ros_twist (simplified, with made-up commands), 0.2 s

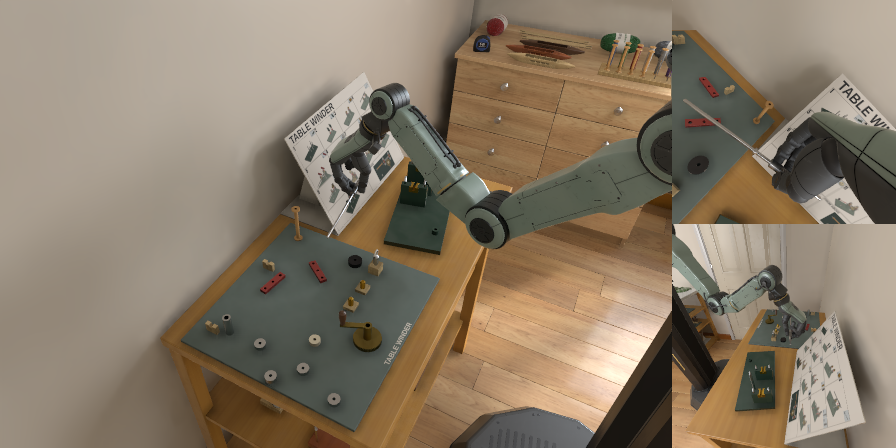R 659 -254 155, -20 -4 -98, 98 -4 -20, 7, tips 20 42 148, 31 68 150, 8 68 149, -13 52 68. Base. Camera 332 761 976, 26 -70 -66, -94 -34 -2

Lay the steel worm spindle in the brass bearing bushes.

twist: {linear: {x: -0.149, y: -0.236, z: 0.018}, angular: {x: -0.03, y: 0.00, z: 0.12}}
gripper: {position: 0.000}
thumb: {thumb_x: 0.000, thumb_y: 0.000, thumb_z: 0.000}
index: {index_x: 0.000, index_y: 0.000, index_z: 0.000}
middle: {middle_x: 0.000, middle_y: 0.000, middle_z: 0.000}
ring: {ring_x: 0.000, ring_y: 0.000, ring_z: 0.000}
cmd_vel: {linear: {x: 0.000, y: 0.000}, angular: {z: 0.00}}
